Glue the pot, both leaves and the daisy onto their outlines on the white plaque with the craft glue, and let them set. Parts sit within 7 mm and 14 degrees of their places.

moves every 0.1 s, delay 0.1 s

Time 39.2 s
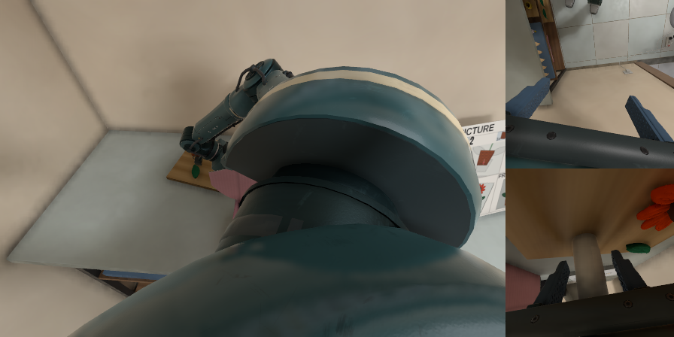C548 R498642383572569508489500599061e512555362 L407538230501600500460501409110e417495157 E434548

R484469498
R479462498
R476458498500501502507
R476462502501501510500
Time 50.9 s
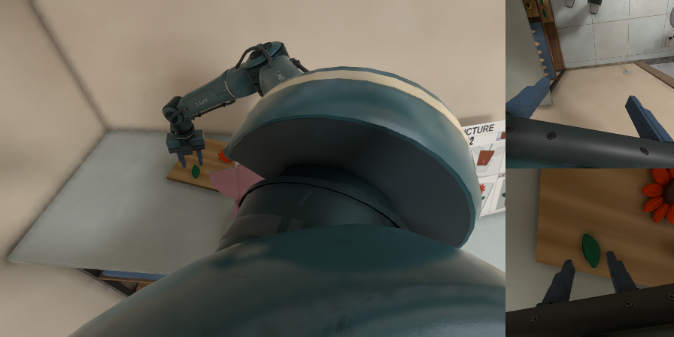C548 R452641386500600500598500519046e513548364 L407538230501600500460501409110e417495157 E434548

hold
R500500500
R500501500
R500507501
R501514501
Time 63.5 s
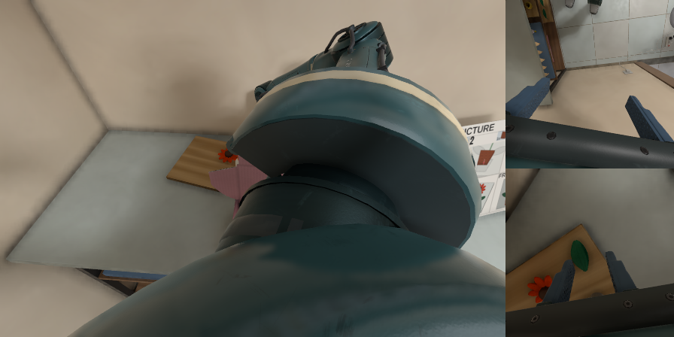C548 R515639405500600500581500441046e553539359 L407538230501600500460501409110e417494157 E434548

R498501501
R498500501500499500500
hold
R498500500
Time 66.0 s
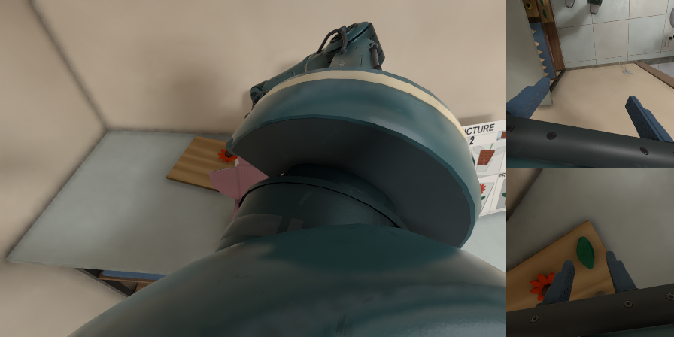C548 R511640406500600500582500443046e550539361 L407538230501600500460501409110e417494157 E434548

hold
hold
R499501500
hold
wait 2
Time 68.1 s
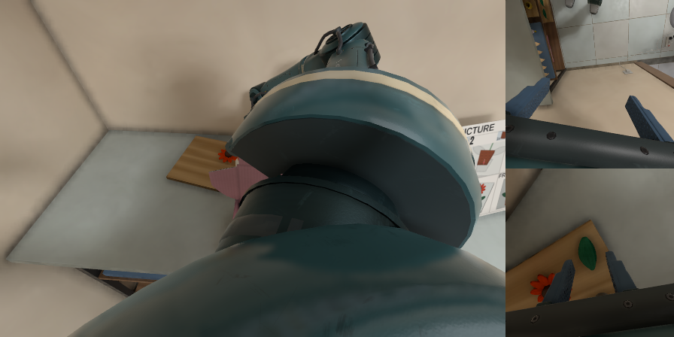C548 R511641407500600500583500444046e549540361 L407538230501600500460501409110e417494157 E434548

R497514499
R498519499500501499500
R499518500501501499495
R499515500501500500500
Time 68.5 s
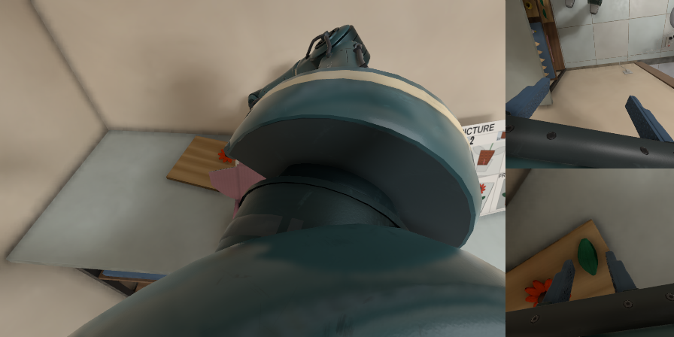C548 R510648406500600500582500443044e544542362 L407538230501600500460501409110e417494157 E434548

R500510500
R500505500
R500502500
hold
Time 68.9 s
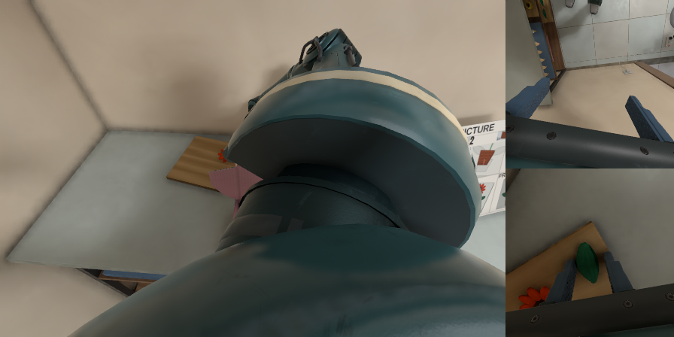C548 R510651406500600500582500443041e542543363 L407538230501600500460501409110e417494157 E434548

R500500500500500500477
hold
hold
hold
hold
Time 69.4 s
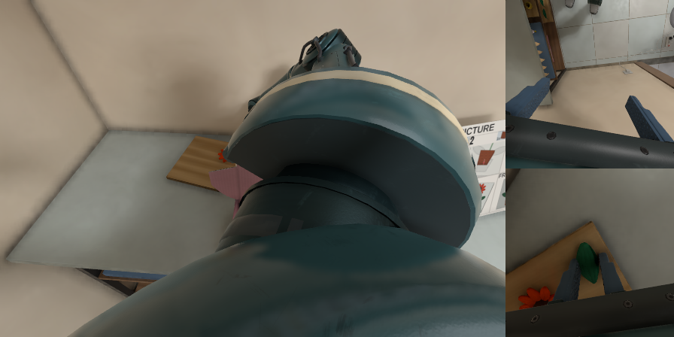C548 R510651406500600500582500443024e542543363 L407538230501600500460501408110e417494157 E434548

hold
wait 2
R500492500
R501485500
R503481498500503500500
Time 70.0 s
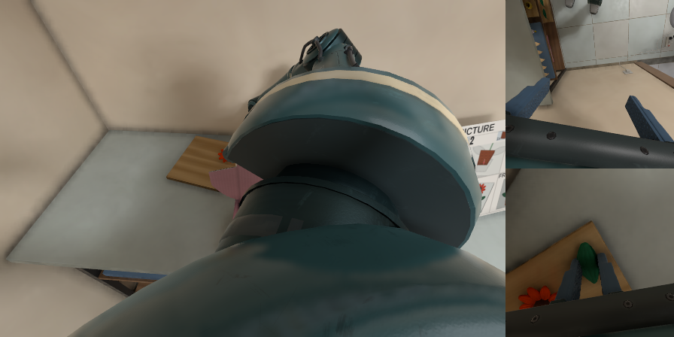C548 R510648406500600501582500443024e544542362 L407538230501600500460501409110e417494157 E434548

R509480495500507500500
R521479487499517500500
R533480480499526500500
R541482476499532500500
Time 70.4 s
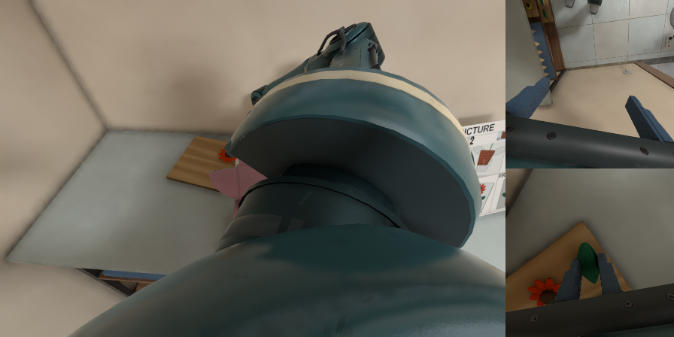C548 R516640403500600500571500430024e558538357 L407538230501600500460501408110e417494157 E434548

R545486475500534500500e546491473
R546490475500535500500e542493470
R547494477499536501500
R549500480499535501500
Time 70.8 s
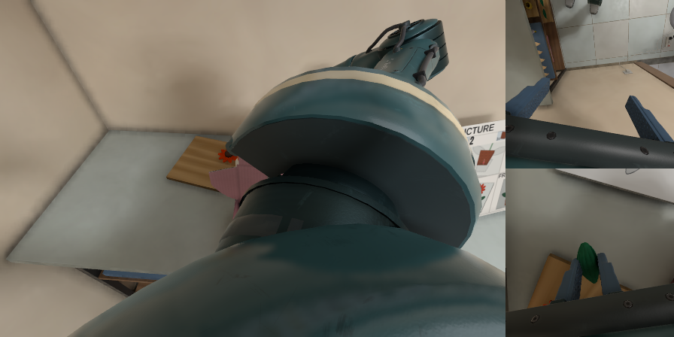C548 R535634392500600501529501404024e575534345 L407538230501600500460501409110e417494157 E434548

R551504483499535500500
R551509486500535500500e518496480
R550512489500534500500e516501481
R542515492500528500500e510505488
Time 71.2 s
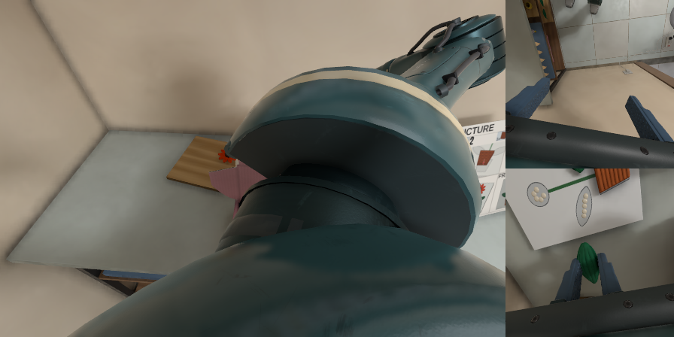C548 R556637386500600500478500402024e584532336 L407538230501600500460501409110e417494157 E434548

R532515495500521500500e505505494
R518511498500512500500e502506498
R508507499500505500500
hold
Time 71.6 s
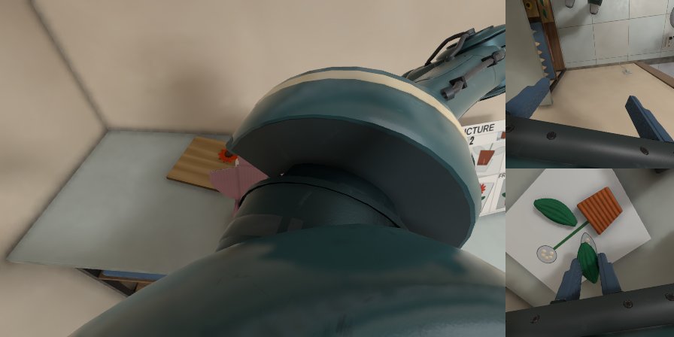C548 R567642384500600500453500412024e585534334 L407538230501600500460501408110e417494157 E434548

R500501500
hold
hold
R500507500
R500514501
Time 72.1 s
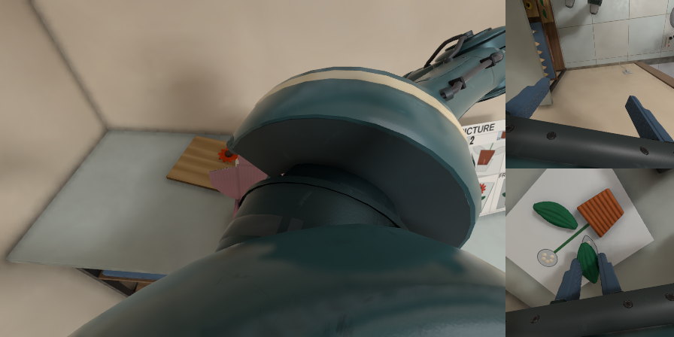C548 R568643384500600500453500412024e585534335 L407538230501600500460501409110e417494157 E434548

R500516501
R501515501500501499500
R500511500
R500507500500500500500
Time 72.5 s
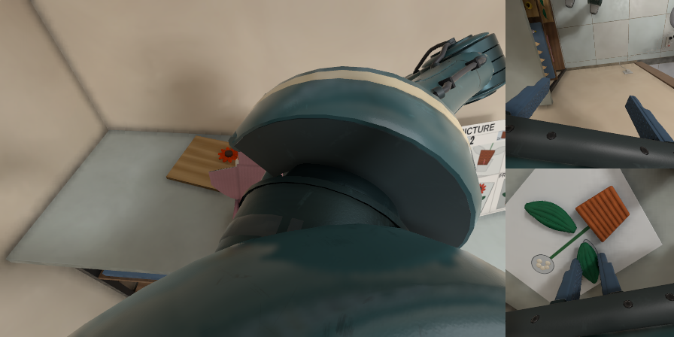C548 R568649384501600500452500412024e582537338 L407538230501600500460501409110e417494157 E434548

hold
R500502500
hold
hold
R500502500500500500510
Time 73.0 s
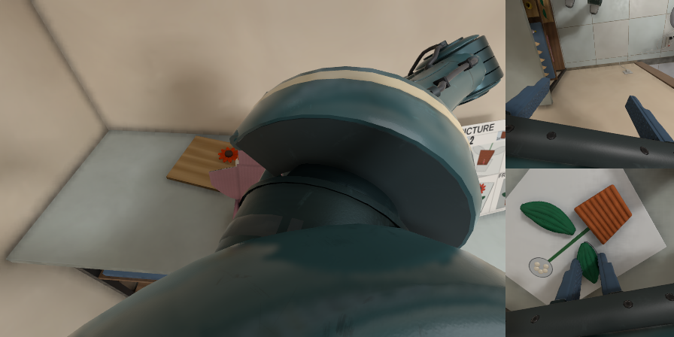C548 R568650384500600500452500412024e582538338 L407538230501600500460501409110e417494157 E434548

R500502500500500500509
hold
hold
hold
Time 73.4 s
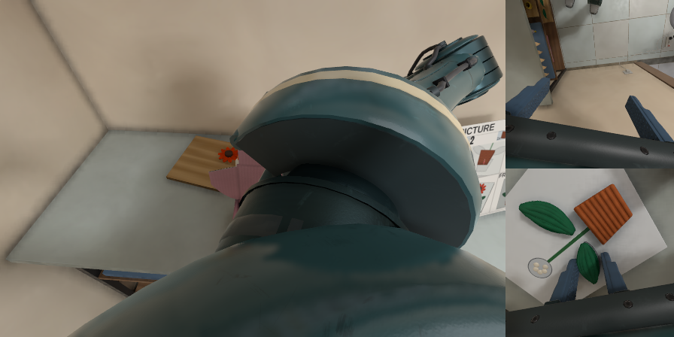C548 R568650384500600500452500412033e582538338 L407538230501600500460501408110e417494157 E434548

hold
R501493500
R500485500
R495481501500498500500
R487483504500496500500e501494499
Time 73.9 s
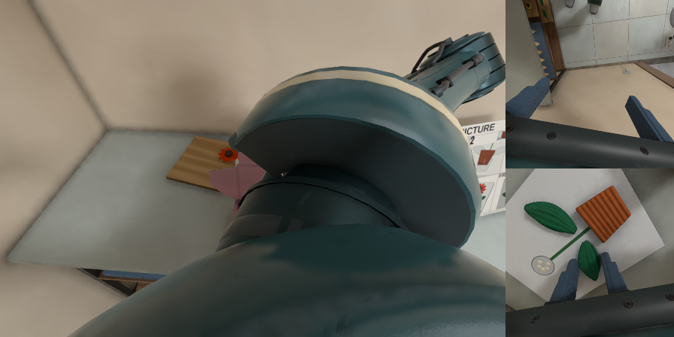C548 R568646384500600500453500412033e583535337 L407538230501600500460501408110e417494157 E434548

R470486511499492500500e494499507
R453489517500487500518
R442492520500484500500
R441494520500483500500
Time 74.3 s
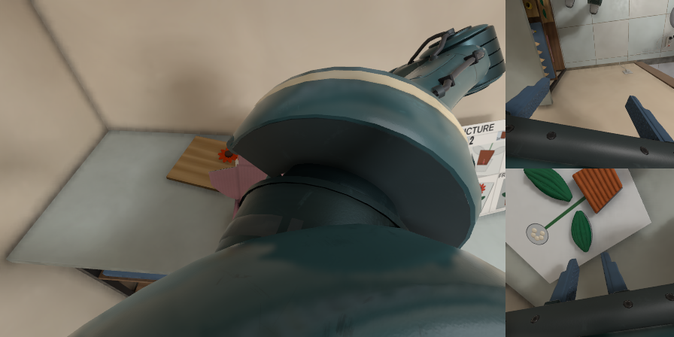C548 R553641389500600500466500406033e578534343 L407538230501600500460501409110e417494157 E434548

R440495520500484500500e470507527
R440495519500485500500e467510524
R439496519500486500500
R440496519500487500500
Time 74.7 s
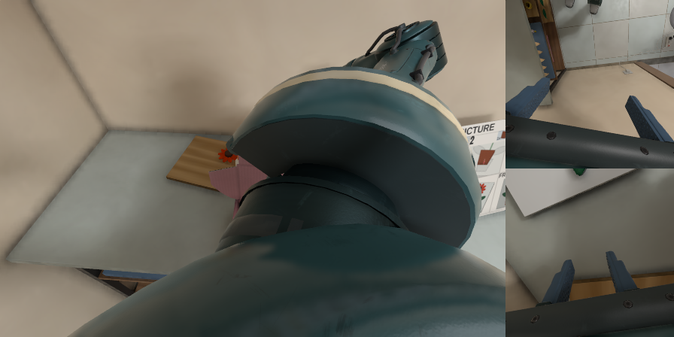C548 R528639397501600500488500401051e564537354 L407538230501600500460501409110e417494157 E434548

R439497517500487500500
R439497515500487500500
R439497512500487500500
R440498510500487501500
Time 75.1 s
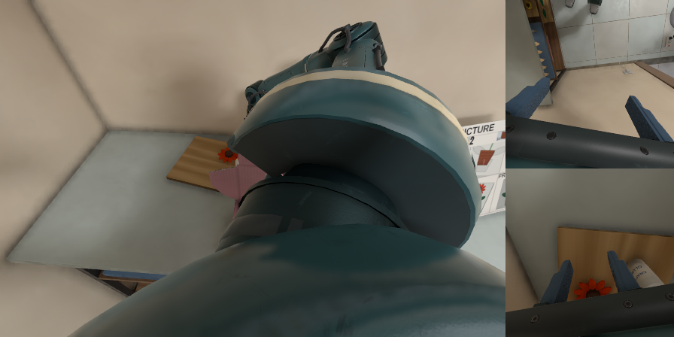C548 R502638404501600499508499400051e544540363 L407538230501600500460501409110e417494157 E434548

R450501507501489501500
R463504505501492500500e465504505
R480505503500495500500e477501502
R491504502
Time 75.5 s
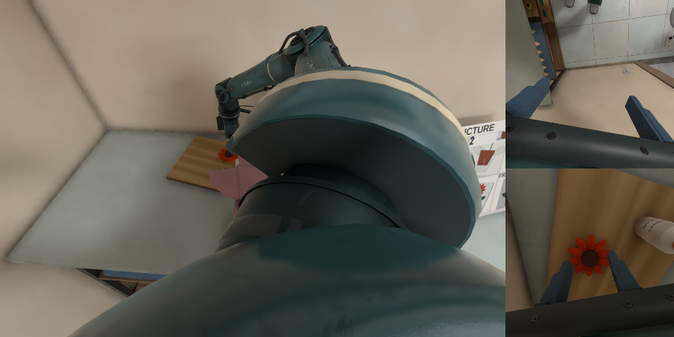C548 R483638407501600500522500402051e529542365 L407538230501600500460501408110e417494157 E434548

hold
hold
hold
hold
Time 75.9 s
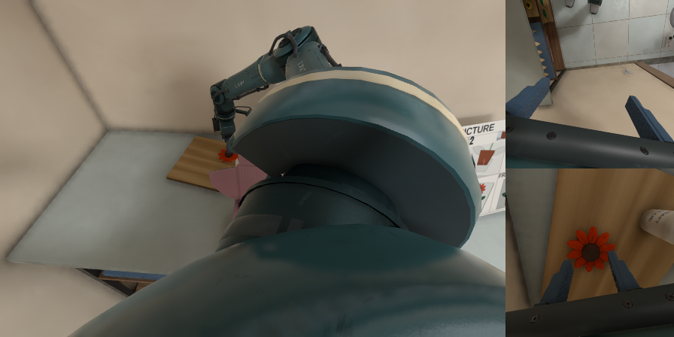C548 R482639407500600499523499403051e528542365 L407538230501600500460501409110e417494157 E434548

R500506499501500500500
R500513499
R500518499
R499518500500500500494
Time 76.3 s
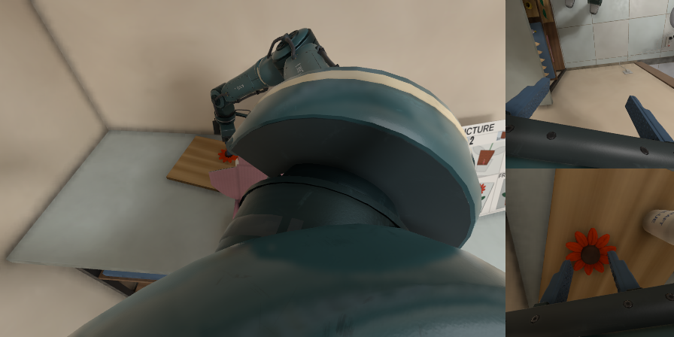C548 R482644407500600500523500403051e526544365 L407538230501600500460501409110e417494157 E434548

R500514500
R500510500
hold
R500502500
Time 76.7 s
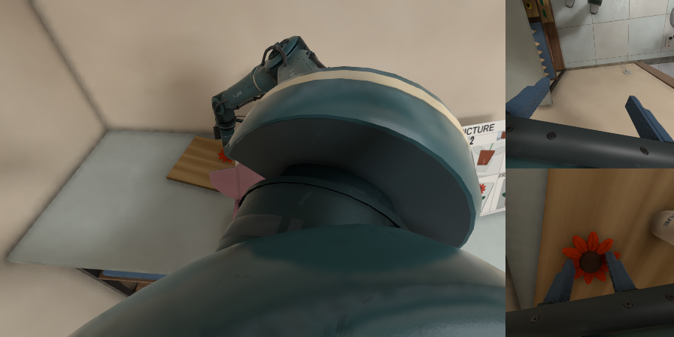C548 R482648407500600500523500403045e523547365 L407538230501600500460501409110e417494157 E434548

hold
R500500500500499500479
hold
hold
hold
